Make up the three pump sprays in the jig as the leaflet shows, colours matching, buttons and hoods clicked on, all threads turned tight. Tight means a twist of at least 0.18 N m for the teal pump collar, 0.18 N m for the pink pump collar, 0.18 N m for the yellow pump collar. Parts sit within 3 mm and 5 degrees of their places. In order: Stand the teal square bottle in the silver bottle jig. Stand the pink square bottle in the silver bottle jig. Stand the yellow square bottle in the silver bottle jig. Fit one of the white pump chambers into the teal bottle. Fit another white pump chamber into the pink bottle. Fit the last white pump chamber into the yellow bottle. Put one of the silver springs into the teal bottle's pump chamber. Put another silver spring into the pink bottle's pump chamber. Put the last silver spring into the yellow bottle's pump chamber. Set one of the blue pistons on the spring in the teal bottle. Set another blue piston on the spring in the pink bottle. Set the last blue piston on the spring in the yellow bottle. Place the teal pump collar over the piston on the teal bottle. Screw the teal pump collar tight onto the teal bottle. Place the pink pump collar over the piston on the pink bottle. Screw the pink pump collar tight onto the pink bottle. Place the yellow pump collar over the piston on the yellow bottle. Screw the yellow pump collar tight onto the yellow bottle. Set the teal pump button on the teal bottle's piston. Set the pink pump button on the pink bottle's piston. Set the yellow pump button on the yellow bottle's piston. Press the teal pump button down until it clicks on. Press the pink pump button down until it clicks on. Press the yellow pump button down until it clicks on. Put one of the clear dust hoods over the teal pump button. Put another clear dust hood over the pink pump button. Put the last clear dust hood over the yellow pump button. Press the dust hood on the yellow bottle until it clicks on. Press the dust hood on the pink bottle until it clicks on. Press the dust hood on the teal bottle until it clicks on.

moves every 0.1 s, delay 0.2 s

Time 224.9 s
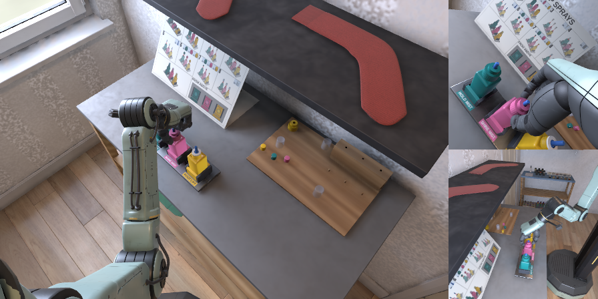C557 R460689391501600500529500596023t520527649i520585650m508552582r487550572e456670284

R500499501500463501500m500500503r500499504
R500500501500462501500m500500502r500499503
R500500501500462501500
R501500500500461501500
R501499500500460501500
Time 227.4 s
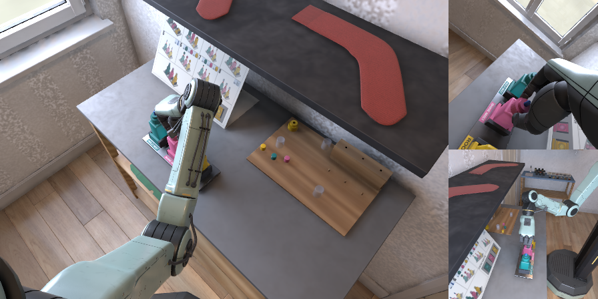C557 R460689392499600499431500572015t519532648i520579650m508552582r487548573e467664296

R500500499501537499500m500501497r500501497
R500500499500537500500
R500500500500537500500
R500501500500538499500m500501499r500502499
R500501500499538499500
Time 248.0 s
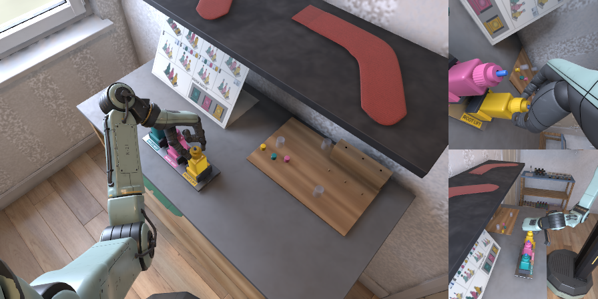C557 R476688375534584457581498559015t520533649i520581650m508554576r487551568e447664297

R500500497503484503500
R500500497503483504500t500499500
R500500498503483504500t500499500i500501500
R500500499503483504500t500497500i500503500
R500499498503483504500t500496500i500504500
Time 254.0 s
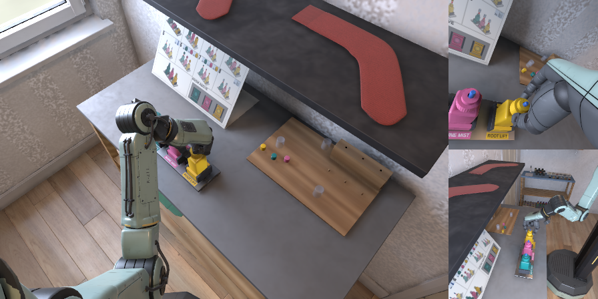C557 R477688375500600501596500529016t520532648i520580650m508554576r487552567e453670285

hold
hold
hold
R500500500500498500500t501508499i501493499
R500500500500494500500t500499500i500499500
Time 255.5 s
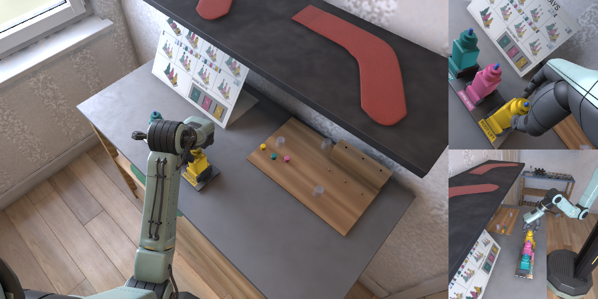C557 R477688375501600499525501597023t520527648i520585650m508554578r487551569e460674272

R501500501500463501500m500500503r500499506
R500500500500462501500m500500503r500499504
R500500500500460501500i499500500m500500503
R500499500500458501500r500500501
R500499500499459500500m500500502
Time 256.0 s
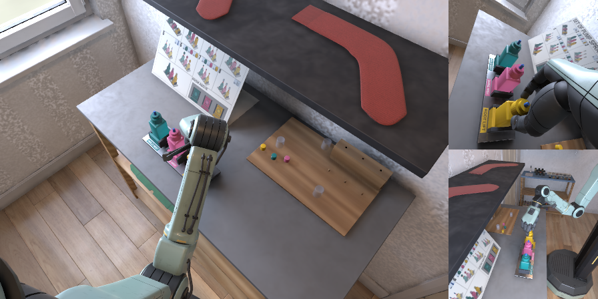C557 R477688375501600500461500592024t520527648i520585650m508553585r487548579e466672277

R500500500499462500500m500500502
R500500500499471501500
R500499500500485501500m500499502
hold
hold
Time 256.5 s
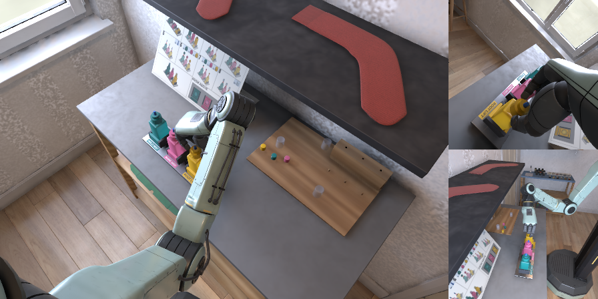C557 R477688375500600500413500548023t520527648i519585650m508553589r487548579e474665292

hold
R501500500499498500500t500502500i500497500
R501500500499496500500t500504500i501495500
R500500500500497500500t500504500i501494500
Rt500504500i501495500
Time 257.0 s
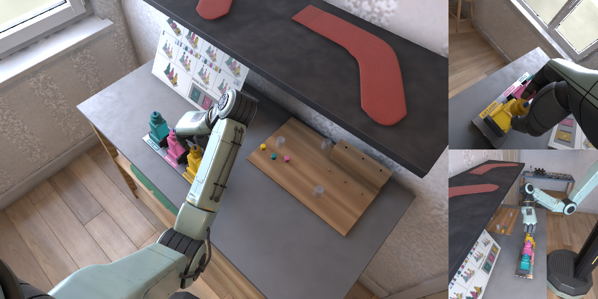C557 R477688375500600500411500546020t520528648i520583650m508552590r487548579e475664293

R500500500t500499500i501495500
R500500500500502500500t500504499i500495499m500500499
R500500500500503500500t501510498i501490497m500500496r500500497
R500500500500506500500t501516496i501487496r500500496
R500500500500516500500m500500496
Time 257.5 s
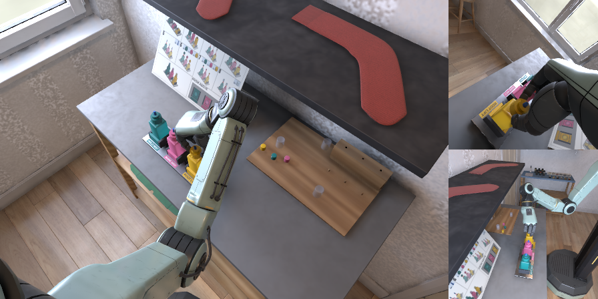C557 R477688375500600500412500547016t520530648i521578650m508552588r487549579e475664293

R501500500500528500500t501516496i502487496m500500496r500500497
R501500499500536500500t502515497i502486496m500500496r500500497
R500500499500541500500m500500496r500500497
R500500500500542499500m500500496r500501497
R500500500500541499500
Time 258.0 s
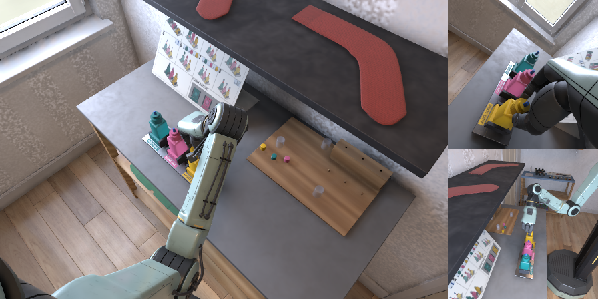C557 R477688375500600499442500581015t519531648i520578650m508552582r487549573e471669285

R500500500501540499500m500500497r500501497
R500500500501538499500
R500500500500537499500m500501498r500501497
R500500500500537499500
R500501500500537499500
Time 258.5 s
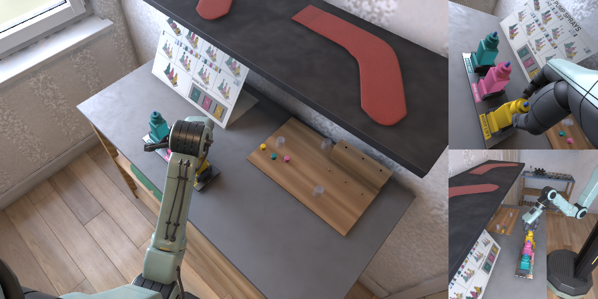C557 R477688375500600500514500599015t519531648i520578650m509553577r487550569e462674273

R500501500500537500500
R499500500499538500500m500501499r500501500
R500500500499540499500
R500500500499539499500
R499500500499536500500
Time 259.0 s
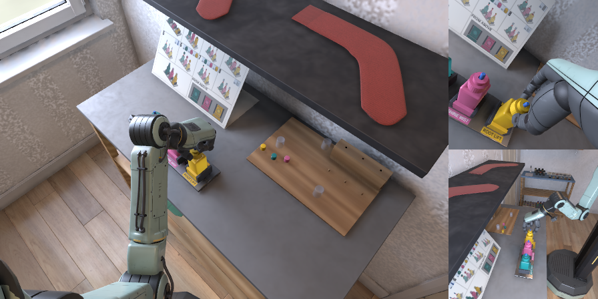C557 R477688375499600500576500565016t519531648i520578650m509554576r487551567e456673275

R499500500499528500500
R499500499499514500500
hold
R500500500
hold
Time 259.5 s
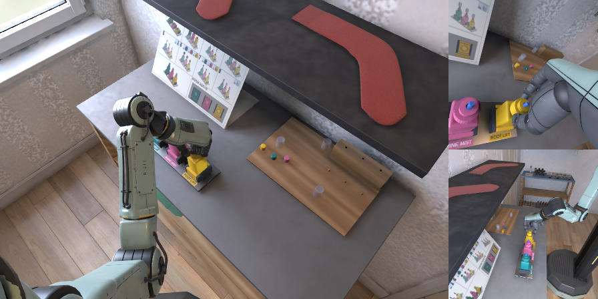C557 R477688375500600500597500523016t519531648i520578650m509554576r487551568e453669286

R500500500500499500500t502508498i501492498
R500500500500497500500t500501500i500499500
R500500500500491500500t500499500i500501500
R500500500500482500500
R500501500499473500500t500499500i500501500
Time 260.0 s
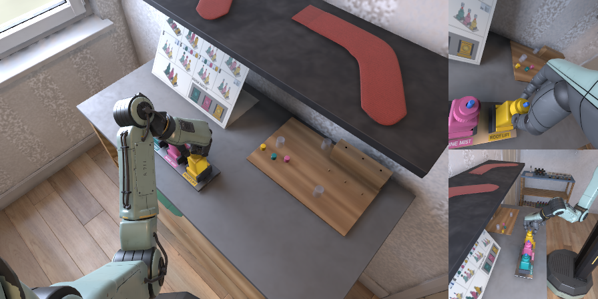C557 R477688375500600500596500527018t519530648i520579650m509554576r487551568e453669286

R500500500500466500500
R500500500500462501500t500496500i500503500
R500500499501461501500
R500500500501462500500t500498500i500503500m500499502r500499502
R500500500501463500500m500499506r500498506
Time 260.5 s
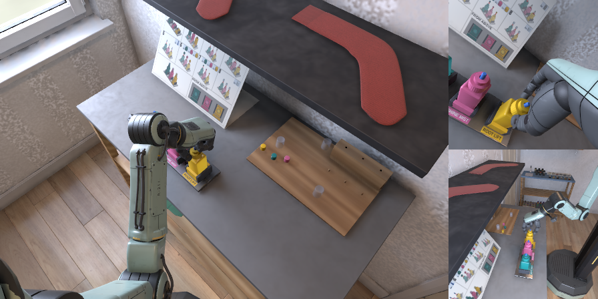C557 R477689375500600499565501576022t519527649i520582650m509554576r487551568e456673276

R500500500500463501500t500501500i499502500m500500507r500499506
R500500500500463501500m499500507r500499507
R501500501501463501500m499500507r500499506
R500500500500463501500m500500503r500499505
R500500500500462500500m500500503
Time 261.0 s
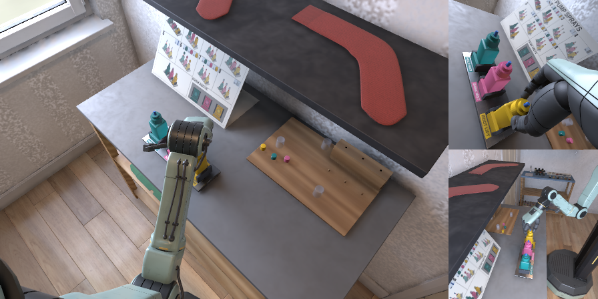C557 R477689375500600500492500600024t519527648i519586650m508553585r487549577e463673274

R500500500500460500500m500500502
R500500500499458501500
R500499500499460501500m500500502
R501499500499464501500
R501499500499475501500
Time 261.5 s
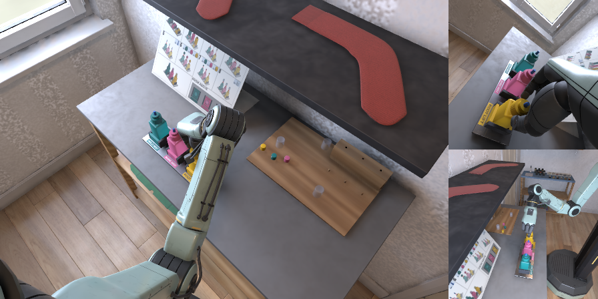C557 R477689375501600500426500567024t519527648i519586650m508553589r487549579e472668287

R500499500500489501500
R499500499500498500500
hold
R500500500i500499500
R500500500500499500500t500503500i500496500
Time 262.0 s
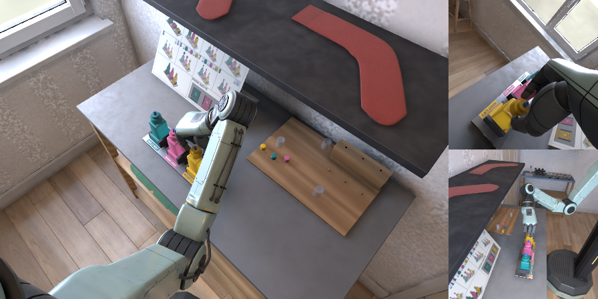C557 R477688375500600500413500549024t519527648i519586650m508553589r487549579e474665292

R500500500500496500500t500505500i501495500
R500500500500496500500i501494500
Rt500504500i501495500
Rt500501500i500498500
R500500499499501500500t500506498i500493498m500500498r500500499
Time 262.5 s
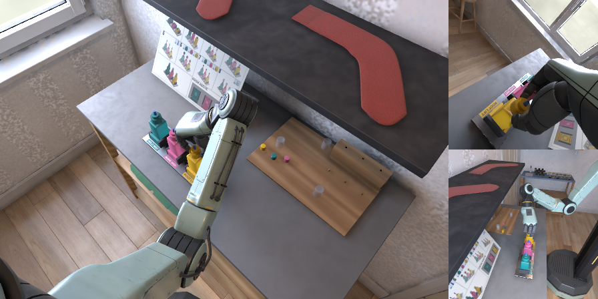C557 R477688375500600500411500545018t520530649i520582650m508553589r487549579e475664293

R500500499499502500500t501512497i501488497m500499496r500500496
R500500500500504500500t501515496i502486496
R500500500501512500500m500500496r500500496
R500500500500523500500t501515496i502486496m500500496r500500497
R501500500500533500500t502515497m500500496r500500497
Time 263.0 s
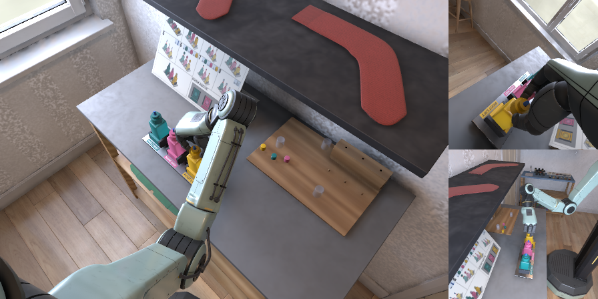C557 R477689375500600500415500553015t519531648i520579650m508552585r487549575e474666291

R500500500500540500500m500500496r500501497
R500500499500542499500
R500500499501541499500m500500496r500501497
R500500500501540499500
R500500500500539500500t504515497m500501497r500501497
